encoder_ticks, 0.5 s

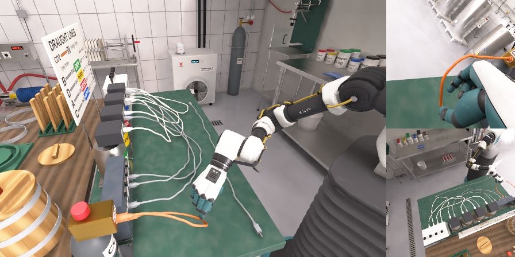R joints -8 48 124 40 -49 3, 463 -321 906, 30 3 -95, 88 38 29, 16, tips 15 25 124, 16 69 126, 6 43 74, -10 40 66, -21 39 60. Torso joints 344. Base. Camera 697 -62 1444, -49 -67 -56, -80 60 -1
1955,2594,3460,2508,1488,2085,16,15,25,124,16,69,126,6,43,74,-10,40,66,-21,39,60,344,0,0,2048

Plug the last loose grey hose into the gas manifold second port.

1961,2588,3456,2510,1482,2079,16,16,25,124,16,69,125,6,43,74,-10,40,66,-21,39,59,344,-93,21,2047
